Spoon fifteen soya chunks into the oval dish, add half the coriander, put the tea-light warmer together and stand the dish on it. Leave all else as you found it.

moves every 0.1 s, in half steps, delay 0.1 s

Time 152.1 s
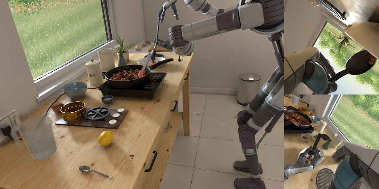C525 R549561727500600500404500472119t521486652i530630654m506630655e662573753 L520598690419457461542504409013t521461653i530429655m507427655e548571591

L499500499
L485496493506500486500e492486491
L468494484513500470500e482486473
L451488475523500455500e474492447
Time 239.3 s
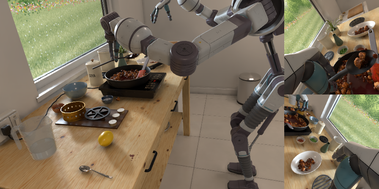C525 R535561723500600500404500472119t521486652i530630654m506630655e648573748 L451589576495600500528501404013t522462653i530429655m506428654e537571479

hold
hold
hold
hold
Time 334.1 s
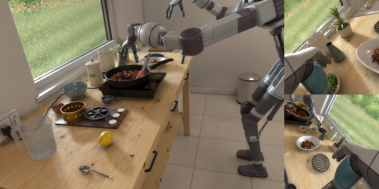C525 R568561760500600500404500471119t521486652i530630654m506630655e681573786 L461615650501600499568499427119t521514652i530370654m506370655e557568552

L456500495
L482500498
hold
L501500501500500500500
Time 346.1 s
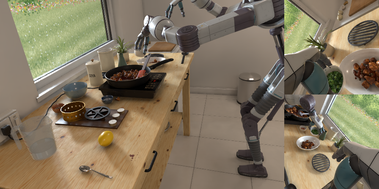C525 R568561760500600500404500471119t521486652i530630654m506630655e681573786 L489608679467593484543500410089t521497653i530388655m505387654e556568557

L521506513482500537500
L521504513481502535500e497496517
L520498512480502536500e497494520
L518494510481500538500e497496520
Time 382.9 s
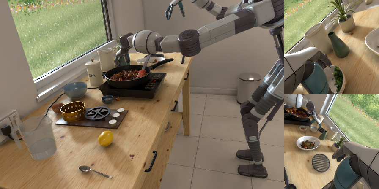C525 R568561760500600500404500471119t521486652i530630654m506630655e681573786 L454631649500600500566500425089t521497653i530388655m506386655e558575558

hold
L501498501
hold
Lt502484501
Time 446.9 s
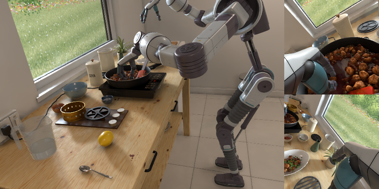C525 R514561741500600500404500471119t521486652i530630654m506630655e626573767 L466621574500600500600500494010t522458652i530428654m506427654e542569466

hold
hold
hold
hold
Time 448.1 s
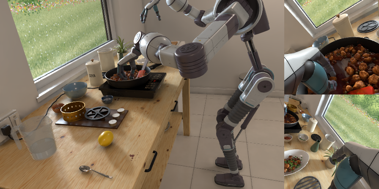C525 R514561741500600500404500471119t521486652i530630654m506630655e626573767 L466621574500600500600500494010t522458652i530428654m506427654e542569466

hold
hold
hold
hold
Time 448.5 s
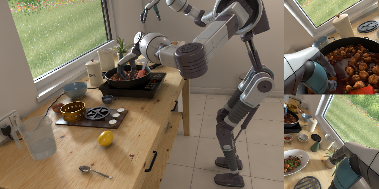C525 R514561741500600500404500471119t521486652i530630654m506630655e626573767 L466621574500600500600500494010t522458652i530428654m506427654e542569466

hold
hold
hold
hold
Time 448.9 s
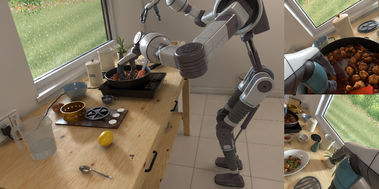C525 R514561741500600500404500471119t521486652i530630654m506630655e626573767 L466621574500600500600500494010t522458652i530428654m506427654e542569466

hold
Lt501498500i500501500m500501500
Lt500499500i500501500m500501500
Lt500501500i500499500m500499500
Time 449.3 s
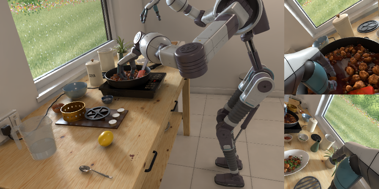C525 R514561741500600500404500471119t521486652i530630654m506630655e626573767 L466621574500600500600500494010t522458652i530428654m506427654e542569466

hold
Lt500502500i500499500m500498500
Li500498500m500498500
Lt500506500i500494500m500494500
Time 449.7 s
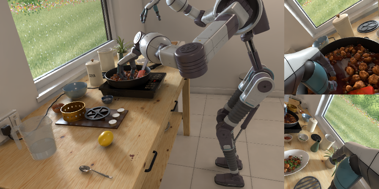C525 R514561741500600500404500471119t521486652i530630654m506630655e626573767 L466621574500600500600500494013t522459652i530426654m506426654e542569466

Lt500509500i500490500m500490500
Lt500512500i500488500m500488500
Lt500513500i500487500m500488500
Lt500510500i499490500m500490500
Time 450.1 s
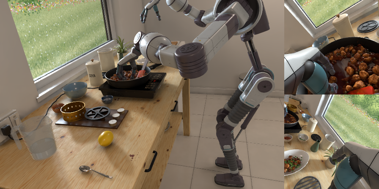C525 R514561741500600500404500471119t521486652i530630654m506630655e626573767 L466621574500600500600500494035t522470653i530415654m506415654e542569466

hold
hold
hold
L500486500
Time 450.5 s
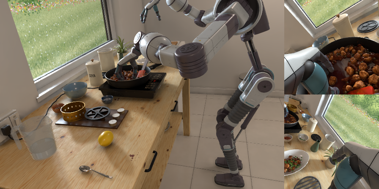C525 R514561741500600500404500471119t521486652i530630654m506630655e626573767 L466621574500600500600500494050t522477653i529407654m506407654e542569466

L500464497
L499442487500504500500
L496430470499508499500e513458476
L492428446499512499500e530444459
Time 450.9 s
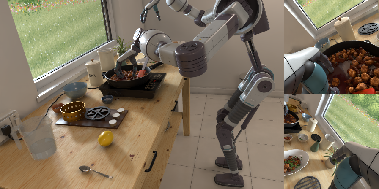C525 R514561741500600500404500471119t521486652i530630654m506630655e626573767 L466612572500600500600500493050t522478653i529407654m506406654e543564464

L490434429501518499500
L487454412501522499500
L486474399501524499500
L486490391501524499500
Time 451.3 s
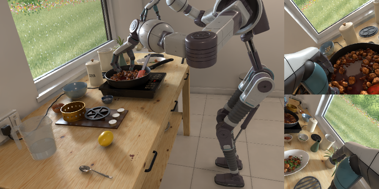C525 R514561741500600500404500471119t521486652i530630654m506630655e627573767 L464600556500600499598500479050t522478653i529407654m506406654e555552452

L483498388501524501500
L483500388501526501500
L483500388501526499500
L485504389501526499500
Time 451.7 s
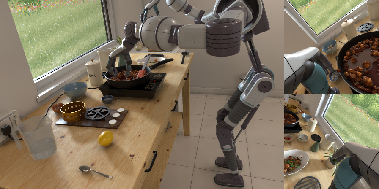C525 R514561741500600500404500471119t521486652i530630654m506630655e627573767 L461600533500600499592500461050t522478653i529407654m506406654e570540444

L485512395500524500500
L486528405500522500500
L488548419500520500500
L491566431500516500500
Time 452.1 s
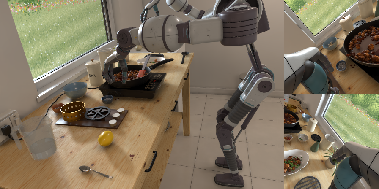C525 R514561741500600500404500471119t521486652i530630654m506630655e627573767 L458604513500600500584500446050t522478653i529407654m506406654e577535441

L494580445500512500500
L495576457500510500500
L496562470
L496538482500504500500
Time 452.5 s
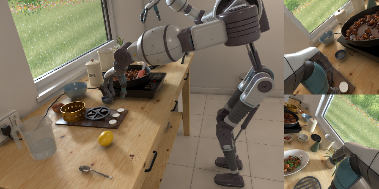C525 R514561741500600500404500471119t521486652i530630654m506630655e626573767 L456619502500600500579500439050t522478653i529407654m506406654e576536442

L499516493
hold
hold
hold
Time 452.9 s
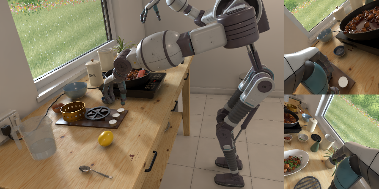C525 R514560741500600500404500471119t521486652i530630654m506630655e626573767 L456622500500600500578500438050t522478653i529407654m506406654e576537442

hold
hold
hold
hold
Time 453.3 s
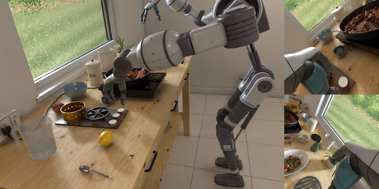C525 R514561741500600500404500471119t521486652i530630654m506630655e626573767 L456622500500600500578500438050t522478653i529407654m506406654e576537442

hold
hold
hold
hold
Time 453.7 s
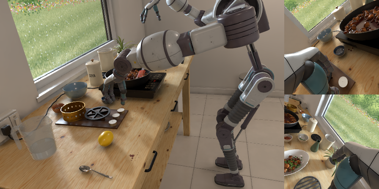C525 R514561741500600500404500471119t521486652i530630654m506630655e626573767 L456622500500600500578500438050t522478653i529407654m506406654e576537442

hold
hold
hold
hold
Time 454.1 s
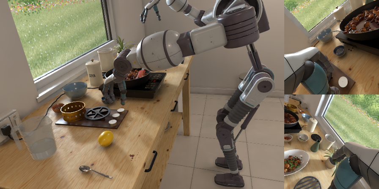C525 R514561741500600500404500471119t521486652i530630654m506630655e626573767 L456622500500600500578500438050t522478653i529407654m506406654e576537442

hold
L508522511
L515542521
L517552523
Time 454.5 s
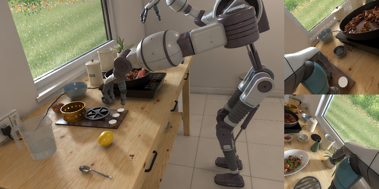C525 R514560741500600500404500471119t521486652i530630654m506630655e626573767 L457625502500600500578500438050t522478653i529407654m506406654e575537442

L511544514
L507540507
L503536503
L500522500
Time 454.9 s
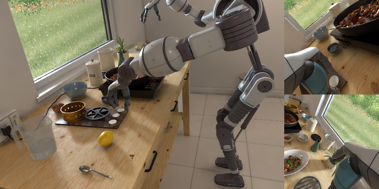C525 R514561741500600500404500471119t521486652i530630654m506630655e626573767 L459634504500600500578500438050t522478653i529407654m506406654e574540442

L500508500
hold
hold
hold
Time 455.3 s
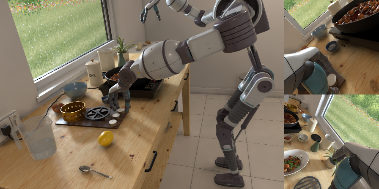C525 R514561741500600500404500471119t521486652i530630654m506630655e626573767 L459636504500600500578500438050t522478653i529407654m506406654e574540443

hold
hold
L500498500
hold
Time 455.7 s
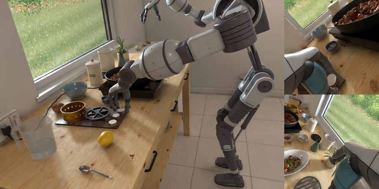C525 R514561741500600500404500471119t521486652i530630654m506630655e626573767 L459636504500600500578500438050t522478653i529407654m506406654e574540443

hold
hold
hold
hold
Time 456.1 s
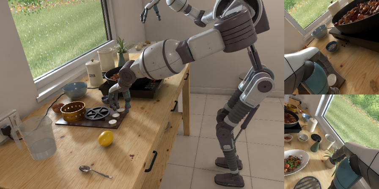C525 R514561741500600500404500471119t521486652i530630654m506630655e626573767 L459636504500600500578500438050t522478653i529407654m506406654e574540442

hold
hold
hold
Lt500497500i500502500m500502500
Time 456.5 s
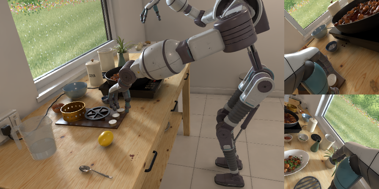C525 R514561741500600500404500471119t521486652i530630654m506630655e626573767 L459636504500600500578500438050t522478653i529407654m506406654e574540442

Lt500495500i500504500m500504500
Lm500504500
Li500504500m500504500
Lt499498500i500504500m500504500
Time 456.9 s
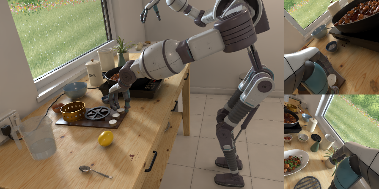C525 R514561741500600500404500471119t521486652i530630654m506630655e626573767 L459636504500600500578500438042t522473653i529411654m506410654e574540442

Lt499498500i500504500m500504500
Li500504500m500504500
Lt500497500i500504500m500504500
Li500504500m500504500
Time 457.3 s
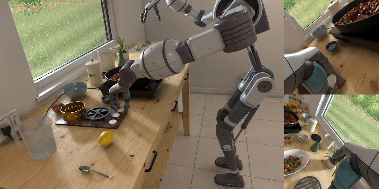C525 R514561741500600500404500471119t521486652i530630654m506630655e626573767 L459636504500600500578500438036t521471653i529416654m506415654e574540442

Lt500497500i500504500m500504500
Li500504500m500504500
Lt500500501i501500500m500499500
Lt500496499i500502499m500500499
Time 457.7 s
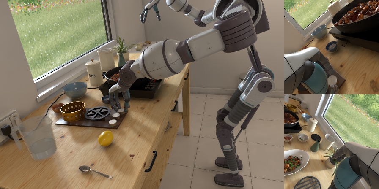C525 R514561741500600500404500471119t521486652i530630654m506630655e626573767 L459636504500600500578500438031t521470653i529419655m506419654e574540442

Lt501491498i500504498m500502499
Lt501491498i500505499
Lt500495500i500503500m500502500
L500492500t500497500i500502500
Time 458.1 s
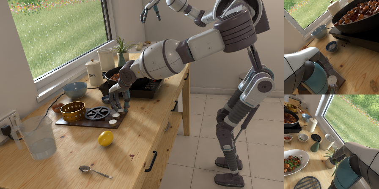C525 R514561741500600500404500471119t521486652i530630654m506630655e626573767 L459636504500600500578500438028t522468652i530420654m506418654e574540442

L500472500
L500456500t500496499i500504499m500503499
L500452500t500496500m500503500
L500464500t500496500i500503500
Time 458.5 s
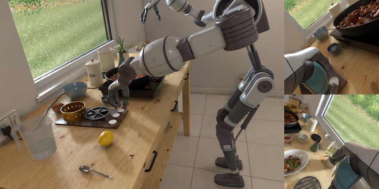C525 R514561741500600500404500471119t521486652i530630654m506630655e626573767 L459629504500600500578500438022t522465652i530423654m506421654e576537442

L500482500t500501501i500499501m500500501
Lt500499501i500501501m500503501
Lt500497501i500503501m500504501
Lt500495500i500504500m500505500
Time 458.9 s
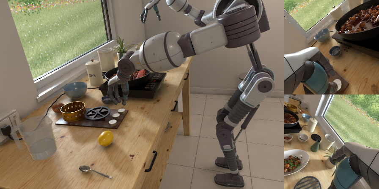C525 R514561741500600500404500471119t521486652i530630654m506630655e626573767 L459626504500600500578500438019t522463653i530424655m506423655e576536442

Lt500494500i500505500m500506500
Lt500494500i500506500m500506500
Lm500506500
Lt500495500i500506500m500506500
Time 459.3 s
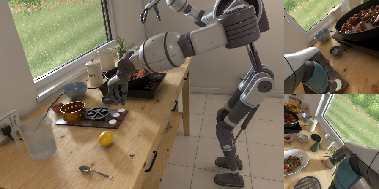C525 R514561741500600500404500471119t521486652i530630654m506630655e626573767 L459626504500600500578500438005t522456654i530430655m506430655e576536442

Lt499495500
Lt499495500
Lt500497499i500503499m500502499
Lt501494498i500505498m500502499
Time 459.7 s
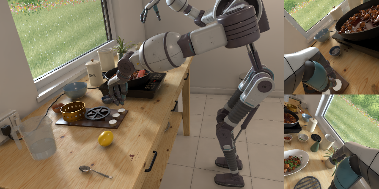C525 R514561741500600500404500471119t521486652i530630654m506630655e626573767 L459626504500600500578500438000t521451654i530434655m506435655e576536442

Lt501492497i500506497m500503498
Lt501491497i500506498
Lt500497499i500503499m500500499
Lm500499500
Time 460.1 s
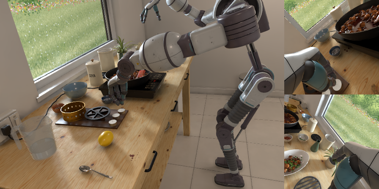C525 R514561741500600500404500471119t521486652i530630654m506630655e626573767 L459626504500600500578500438000t521449653i530435655m506438653e576536442

Li499503499
hold
hold
Li500503499
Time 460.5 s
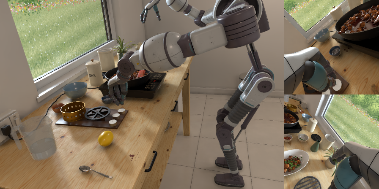C525 R514561741500600500404500471119t521486652i530630654m506630655e626573767 L459626504500600500578500438000t521450653i530435655m506437653e576536442

hold
hold
Lt500498499i500502499
hold
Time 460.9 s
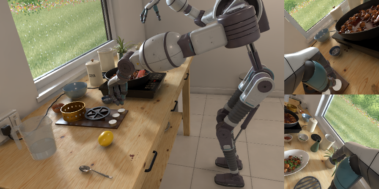C525 R514561741500600500404500471119t521486652i530630654m506630655e626573767 L459626504500600500578500438000t521450653i530435655m506437653e576536442

hold
hold
hold
hold
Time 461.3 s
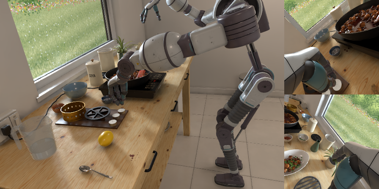C525 R514561741500600500404500471119t521486652i530630654m506630655e626573767 L459626504500600500578500438000t521450653i530435654m506437653e576536442

hold
hold
hold
Lt501497499i500503499
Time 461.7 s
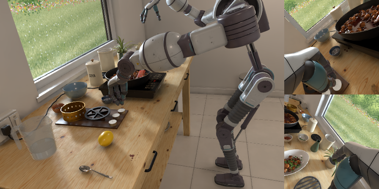C525 R514561741500600500404500471119t521486652i530630654m506630655e626573767 L459626504500600500578500438000t521450653i530435654m506437653e576536442

hold
hold
Lt501497500
hold
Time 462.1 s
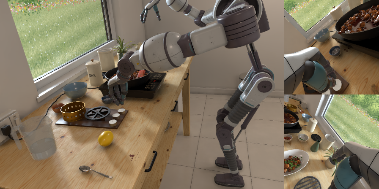C525 R514561741500600500404500471119t521486652i530630654m506630655e626573767 L459626504500600500578500438000t521450652i530435654m506437653e576536442

hold
hold
hold
hold
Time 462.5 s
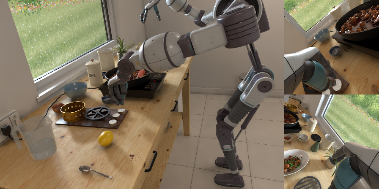C525 R514561741500600500404500471119t521486652i530630654m506630655e626573767 L459626504500600500578500438000t521450653i530435654m506437653e576536442

Lt500498499
hold
hold
Li500502499
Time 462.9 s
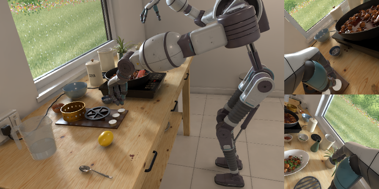C525 R514561741500600500404500471119t521486652i530630654m506630655e626573767 L459626504500600500578500438000t521450653i530435654m506437653e576536442

hold
hold
hold
hold
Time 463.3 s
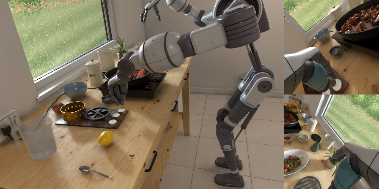C525 R514561741500600500404500471119t521486652i530630654m506630655e626573767 L459626504500600500578500438000t521450653i531435654m506437653e576536442

hold
Lt501497499i499503499
hold
hold
